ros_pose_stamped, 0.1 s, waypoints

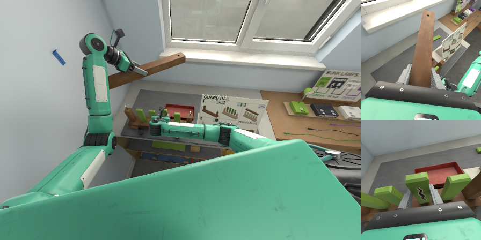R 620 -16 948, 77 -28 -57, -34 -94 0, 43. L 698 51 1255, 23 -67 -71, -94 -33 0, 48. Base. Camera 126 -15 1624, 53 -12 -84, -22 -97 0
right_pose: {position: {x: 0.6198, y: -0.0158, z: 0.9481}, orientation: {x: 0.874, y: -0.153, z: 0.455, w: 0.078}}
right_gripper: {position: 0.0432}
left_pose: {position: {x: 0.6980, y: 0.0508, z: 1.2549}, orientation: {x: 0.753, y: -0.536, z: 0.311, w: 0.222}}
left_gripper: {position: 0.0479}
base: {forward: 0.0000, left: 0.0000, turn_left: 0.000}

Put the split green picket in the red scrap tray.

right_pose: {position: {x: 0.6182, y: -0.0156, z: 0.9621}, orientation: {x: 0.876, y: -0.155, z: 0.450, w: 0.082}}
right_gripper: {position: 0.0332}
left_pose: {position: {x: 0.6976, y: 0.0511, z: 1.2562}, orientation: {x: 0.752, y: -0.537, z: 0.311, w: 0.223}}
left_gripper: {position: 0.0378}
base: {forward: 0.0001, left: -0.0003, turn_left: 0.000}
